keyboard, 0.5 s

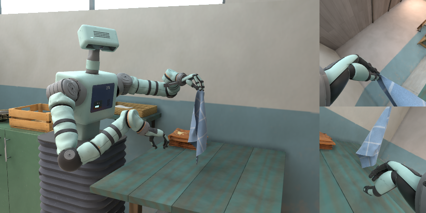R 11 393 1292, 20 91 37, 98 -20 -3, 25, tips 13 21 104, 18 58 105, 3 58 106. L 192 140 1373, 54 65 -53, -47 76 45, 0, tips 12 -35 106, 20 -41 105, 3 -40 107. Base. Camera 1324, 0 16 99, 100 -3 0

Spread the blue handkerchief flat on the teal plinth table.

R> d13 r14 s19 i16 e5 j1 L> a10 r1 e14
